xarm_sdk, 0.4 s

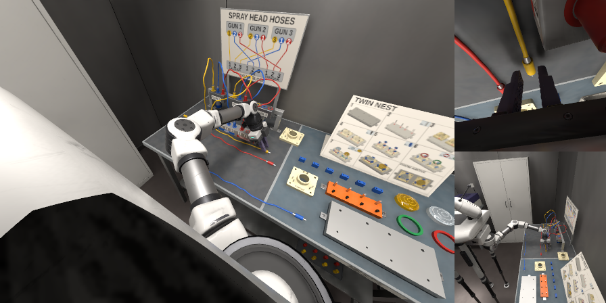R 789 163 32, 4 -50 -86, 100 -1 5, 22. Base. Camera 236 42 595, 56 36 -75, 53 -85 0
arm.set_servo_cartesian([788.6, 162.6, 32.1, 176.8, 30.1, 88.1])
arm.set_gripper_position(174)
base.move(0.0, 0.0, 0.0)

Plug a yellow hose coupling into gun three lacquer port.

arm.set_servo_cartesian([789.4, 165.1, 17.3, 176.4, 29.9, 87.5])
